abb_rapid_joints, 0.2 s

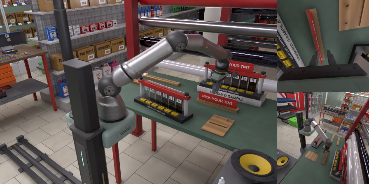R joints 47 53 26 68 -15 67 71, 588 -325 114, 0 14 -99, -100 7 1, 28. Torso joints 564. Base. Camera -654 -767 715, 69 58 -43, 63 -78 -4
MoveAbsJ [46.8,53.3,25.8,67.7,-14.8,66.6,70.5], vmax, fine, tool0;
g_MoveTo 27.9;
Set_torso [563.5];
Set_base [0.0,0.0,0.0];

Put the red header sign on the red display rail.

MoveAbsJ [45.2,57.4,25.9,61.3,-15.7,69.2,66.8], vmax, fine, tool0;
